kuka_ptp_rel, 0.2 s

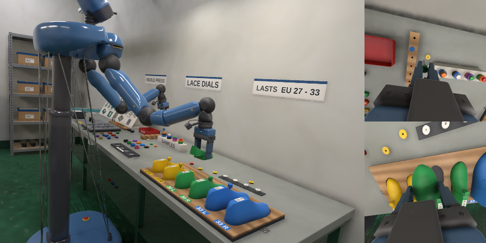R joints 62 42 72 0 -112 -64, 352 -728 133, 1 -1 -100, 3 -100 1, 65. L joints -17 35 90 0 -113 17, 625 49 173, 21 -6 -98, -1 -100 6, 16. Torso joints 696. Base. Camera -380 -1532 436, 59 79 -15, 81 -58 9

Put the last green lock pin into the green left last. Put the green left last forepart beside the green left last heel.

R: PTP_REL {A1 2.68, A2 3.65, A3 -10.62, A4 -0.18, A5 5.92, A6 -1.69}
R: GRIP(55.8)
L: PTP_REL {A1 0.06, A2 0.00, A3 -0.01, A4 0.04, A5 0.01, A6 -0.04}
L: GRIP(0.3)
